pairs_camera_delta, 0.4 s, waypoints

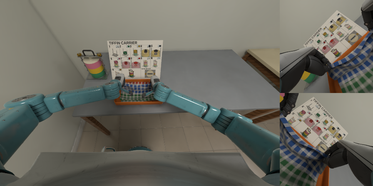R 89 -52 656, 0 26 97, -1 -97 26, 0, tips 17 49 121, 23 56 126, 4 50 123. L -115 -63 638, 0 26 97, 1 97 -26, 0, tips 17 -47 122, 22 -58 127, 5 -49 123. Base. Head 0 55. Camera 612, 0 -57 -82

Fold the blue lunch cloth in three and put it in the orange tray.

R: position x=+0 y=+11 z=+1 rotation rx=+0.0 ry=+0.0 rz=-0.1 thumb thumb_x=+2 thumb_y=+20 thumb_z=-11 index index_x=-4 index_y=-20 index_z=-10 middle middle_x=+0 middle_y=-6 middle_z=-3 | L: position x=+0 y=+12 z=+2 rotation rx=-0.1 ry=+0.0 rz=+0.0 thumb thumb_x=+2 thumb_y=-22 thumb_z=-12 index index_x=-3 index_y=+24 index_z=-11 middle middle_x=+0 middle_y=+4 middle_z=-2 | base forward=+0 left=+0 turn_left=+0.0 | head pan=+0.0 tilt=-0.1
